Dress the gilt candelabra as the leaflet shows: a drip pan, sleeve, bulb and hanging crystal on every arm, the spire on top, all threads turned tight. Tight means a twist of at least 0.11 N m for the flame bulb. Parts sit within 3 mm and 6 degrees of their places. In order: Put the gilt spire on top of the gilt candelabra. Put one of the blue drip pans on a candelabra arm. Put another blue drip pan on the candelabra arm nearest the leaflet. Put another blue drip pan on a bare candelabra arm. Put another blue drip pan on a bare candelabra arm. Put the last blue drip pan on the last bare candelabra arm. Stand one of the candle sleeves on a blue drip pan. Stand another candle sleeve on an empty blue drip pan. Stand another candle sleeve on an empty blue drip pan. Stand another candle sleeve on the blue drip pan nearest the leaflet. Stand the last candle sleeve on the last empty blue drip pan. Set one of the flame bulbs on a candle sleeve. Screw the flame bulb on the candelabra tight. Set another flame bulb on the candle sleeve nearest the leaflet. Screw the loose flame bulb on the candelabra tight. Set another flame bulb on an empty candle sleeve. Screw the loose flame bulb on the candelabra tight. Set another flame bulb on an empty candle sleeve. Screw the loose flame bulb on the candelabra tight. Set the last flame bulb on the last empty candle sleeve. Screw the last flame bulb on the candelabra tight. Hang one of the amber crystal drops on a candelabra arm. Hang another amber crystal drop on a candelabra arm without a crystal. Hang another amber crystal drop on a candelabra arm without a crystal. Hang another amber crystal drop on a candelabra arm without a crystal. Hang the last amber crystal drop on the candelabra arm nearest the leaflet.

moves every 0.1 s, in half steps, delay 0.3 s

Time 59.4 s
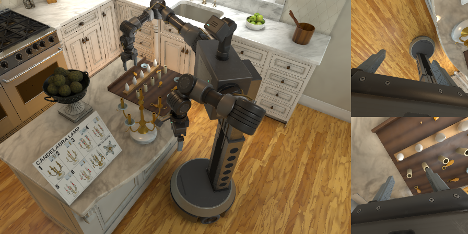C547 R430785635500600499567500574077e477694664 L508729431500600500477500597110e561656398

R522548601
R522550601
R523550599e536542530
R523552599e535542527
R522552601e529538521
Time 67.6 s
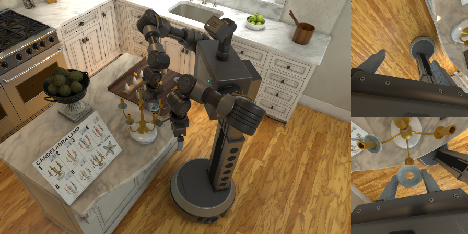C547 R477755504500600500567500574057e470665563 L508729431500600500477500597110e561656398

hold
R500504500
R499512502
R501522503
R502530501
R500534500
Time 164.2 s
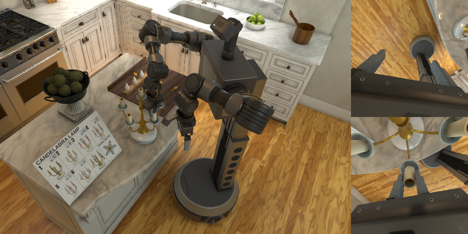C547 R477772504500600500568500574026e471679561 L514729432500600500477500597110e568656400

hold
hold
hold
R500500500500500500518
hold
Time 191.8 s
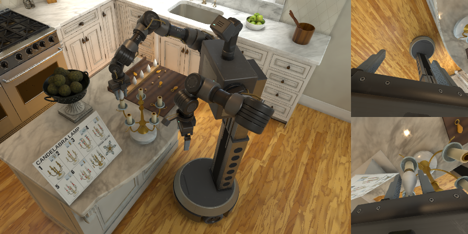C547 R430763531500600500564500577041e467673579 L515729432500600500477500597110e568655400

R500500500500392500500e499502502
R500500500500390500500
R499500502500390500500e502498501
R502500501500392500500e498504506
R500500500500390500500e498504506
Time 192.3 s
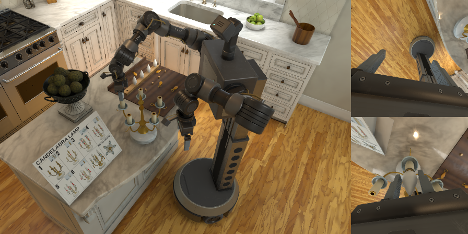C547 R430763531500600500469500595041e467673578 L515729432500600500477500597110e568656400

R500498500500388500500e500498500
R500500500500392500500e500498500
R500500500500392500500e499500502
R500500500500390500500e500500500
R500500500500390500500e499502502
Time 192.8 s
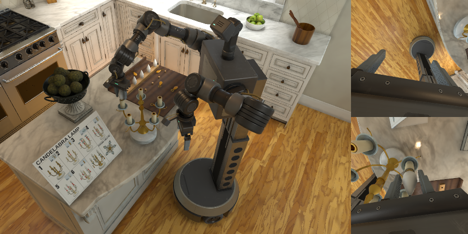C547 R430763531500600500403500525041e467673579 L515729432500600500477500597110e568655399

R502500501500390500500
R501500503500392500500e503496499
R500498500500398500500
R500500500500416500500
R500500500500444500500
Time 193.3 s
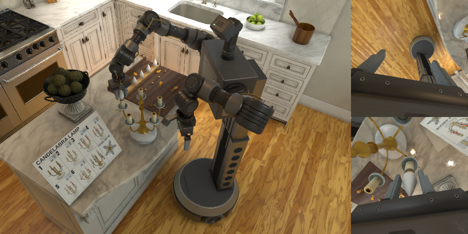C547 R430763531500600500434500425041e468672579 L515729432500600500477500597110e568656400

R500500500500474500500
hold
hold
R499500502500502500484
hold
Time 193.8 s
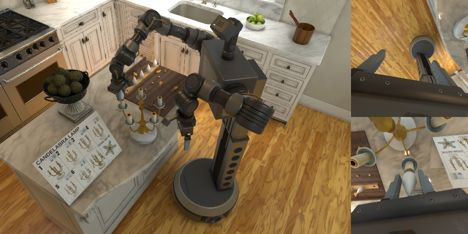C547 R430763530500600500463500407041e469670578 L515729432500600500477500597110e568656400

hold
hold
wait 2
R502500501500504500500
R502500501500526500500
R502500501500554500500
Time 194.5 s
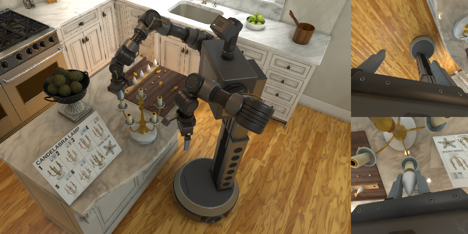C547 R430763531500600500462500408030e469670578 L515729432500600500477500597110e568656400

R502500501500582500500
R502500501500600500500
R502500501500608500500
R502500501500610500500
R502500501500608500500
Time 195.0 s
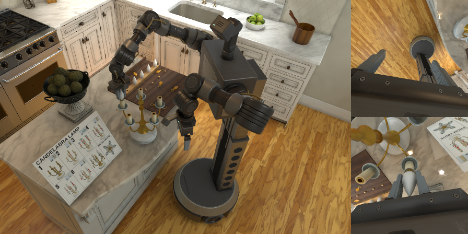C547 R430763531500600500419500441030e467674579 L514729432500600500477500597110e568656400

R502500501498610499500
R502500501498610499500e494510504
R502500501500610500500e500500500
R502500501500610500500
R502500501500610500500e500502500
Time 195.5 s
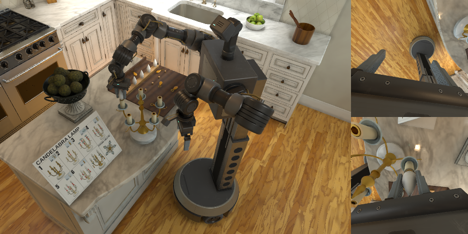C547 R430763531500600500407500537030e464679581 L514729432500600500477500597110e568656400

R502500501500610500500e503494497
R502500501500610500500e501498498
R502500501500612500500e500498500
R502500501500610500500e499502502
R502500501500610500500e500502500
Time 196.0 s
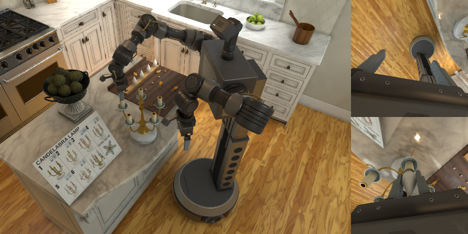C547 R430763531500600500482500598030e464679581 L515729432500600500477500597110e568655400

R502500501500612500500e500500500
R502500501500610500500e500498500
R502500501500610500500e500500500
R502500501500610500500e502498501
R502500501500612500500e499502502
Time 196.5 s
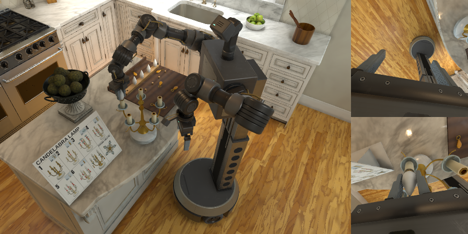C547 R430763531500600500574500568030e464679581 L515729432500600500477500597110e568655399

R502500501500612500500e500500500
R502500501499612502500e497502501
R502500501500610500500e500500500
R502500501500608500500e500500500
R502500501500610500500e498504499
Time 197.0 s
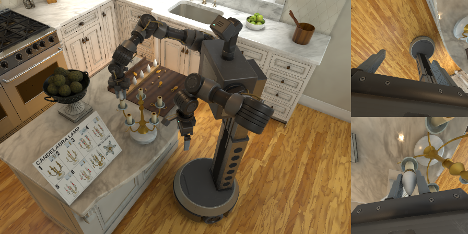C547 R430763531500600500593500464030e464679581 L514729432500600500477500597110e568656400

R502500501500608500500e497504501
R502500501500594500500e500500500
R502500501500572500500
R502500501500542500500
hold
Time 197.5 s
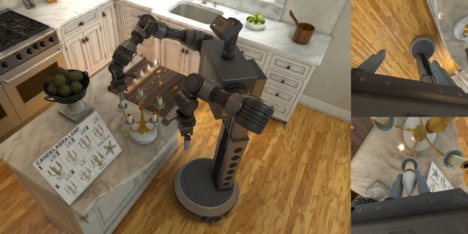C547 R430764531500600500528500404030e464680581 L515729432500600500477500597110e568655400

hold
hold
R502500501500500500511
hold
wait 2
R500498500
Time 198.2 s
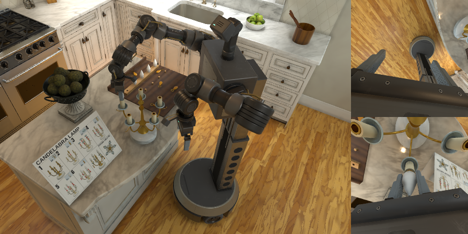C547 R430764531500600500516500401030e463680581 L515729432500600500477500597110e568656400

hold
R500500500500486500500
R500500500500462500500
R500500500500436500500
R500498500500416500500
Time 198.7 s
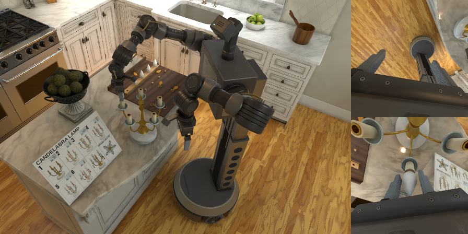C547 R430764531500600500520500402041e463680581 L515729432500600500477500597110e568656400

R500498500500404500500e511478493
R500500500500398500500
R500500500500398500500
R500500500500398500500
R502500501500398500500
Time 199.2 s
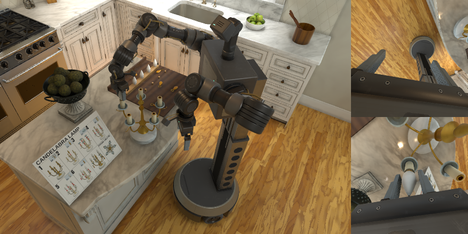C547 R430764531500600500587500450041e465676580 L515729432500600500477500597110e568656400

R501500503500398500500e502496501
R499498502500400500500e499502504
R500500500500398500500
R500500500500398500500e500500500
R500498500500398500500e497504503
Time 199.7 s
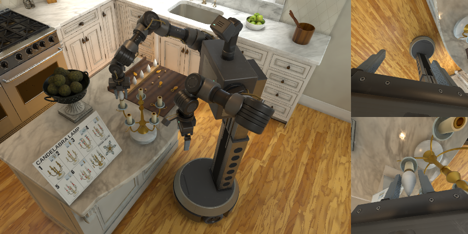C547 R430764531500600500592500540041e467674579 L515729432500600500477500597110e568656400

R500500500500408500500
R499500502500424500500e502498501
R500500500500448500500
hold
R500498500499494502500
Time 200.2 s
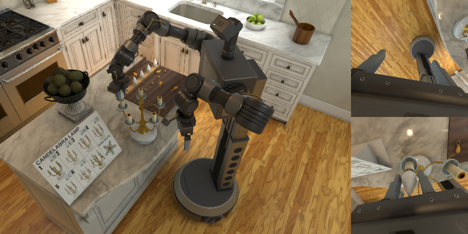C547 R430764531500600500539500592041e467673579 L515729432500600500477500597110e568656399

hold
hold
R500500500501502498484
hold
R500502500500500500500
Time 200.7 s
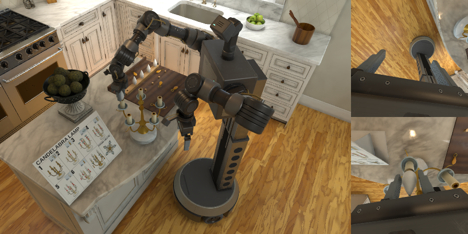C547 R430763531500600500529500596041e467673579 L515729432500600500477500597110e568656400

hold
hold
hold
hold
hold
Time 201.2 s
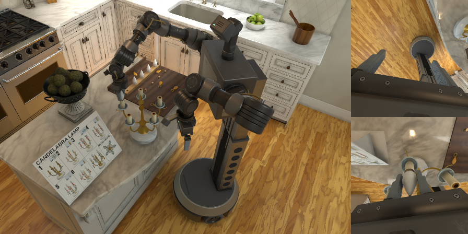C547 R430764531500600500529500596030e467673579 L515729432500600500477500597110e568656400

R500498500500504500500
R500498500500524500500
R500498500500548500500
R500498500500574500500
R500498500500590500500
R500498500500598500500
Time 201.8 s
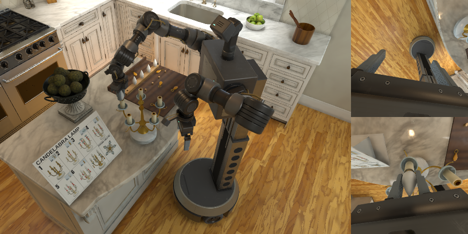C547 R430764531500600500546500589030e466674579 L515729432500600500477500597110e568656400

R502498501500600500500
R502498501499600502500e494508504
R502498501500600500500e499500502
R502500501500600500500e502498501
R502500501500600500500e502498501
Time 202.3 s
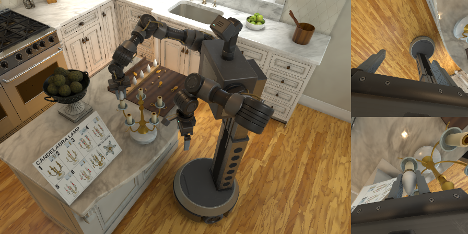C547 R430764531500600500599500513030e464679581 L514729432500600500477500597110e568655400

R502500501500598500500e499502502
R502498501500600500500e499500502
R502498501500600500500e499502502
R502498501499598502500
R502498501500586500500e499502502
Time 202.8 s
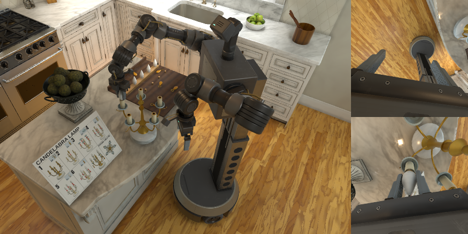C547 R430764531500600500577500437030e464680581 L514729432500600500477500597110e568656400

R502500501500568500500
R500500500500540500500
hold
hold
R500500500500502500516
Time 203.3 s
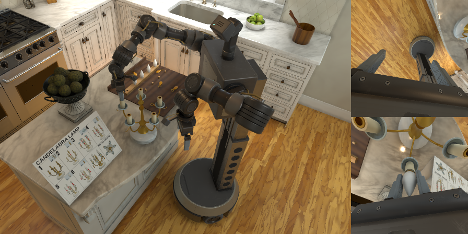C547 R430764531500600500522500402030e463681581 L515729432500600500477500597110e568656400

hold
hold
hold
hold
hold
R500492500
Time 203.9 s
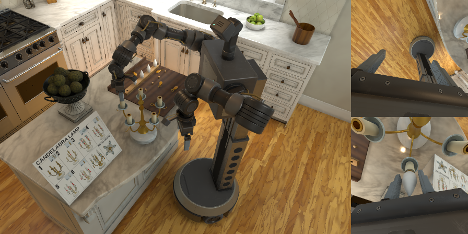C547 R430764531500600500521500402046e463681581 L515729432500600500477500597110e568656400

R500484500
R500468500
R502454501e514468496
R502436501e523452493
R501420503500498500500e533438490
R500408513500496500500e538434494
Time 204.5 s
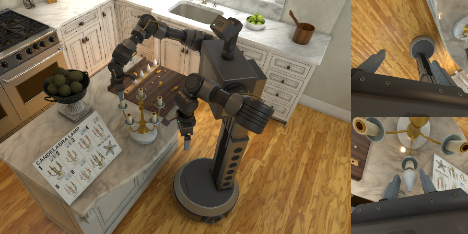C547 R430758531500600500521500402046e465677581 L514729432500600500477500597110e568656400

R498402523500494500500e538438501
R496408541500494500500e538436511
R493416557500494500503e536440523
R491434573500494500500e526454541
R491450588500494500500e520464553
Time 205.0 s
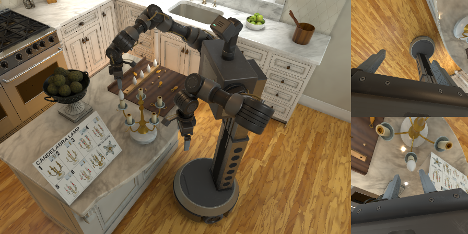C547 R429734535500600500525500403046e474660581 L515729432500600500477500597110e568656400

R490468600500494500500
R491482605500494500500
R492496607501494498500
R492508609503494499500
R493520610502494501500
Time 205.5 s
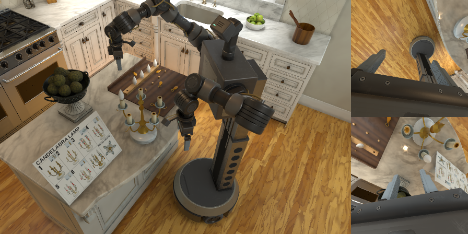C547 R427723555500600499530500405049e479651597 L515729432500600500477500597110e568656400

R494528608500494500500e507504583
R497536607500492500500
R498544603500492500503
R500554597500494500500
R501564594502494501500
